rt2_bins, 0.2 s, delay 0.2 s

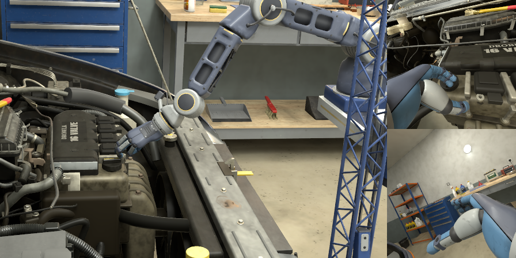R 620 -70 1018, 29 95 -9, 92 -26 29, 81, tips 13 -10 103, 18 89 104, 3 90 105, -11 90 102. L 123 824 809, 50 33 -80, 56 -83 1, 44, tips 13 -9 105, 20 -68 105, 6 -65 105, -9 -34 55. Camera -1515 972 1439, 93 -19 -32, -18 -98 5

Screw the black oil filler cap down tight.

0 128 128 128 128 128 128 0 128 128 128 128 128 128 128 128 128 128 128 128 119 140 127 107 151 167 158 128 128 128 128 128 128 128 129 128 128 128 128
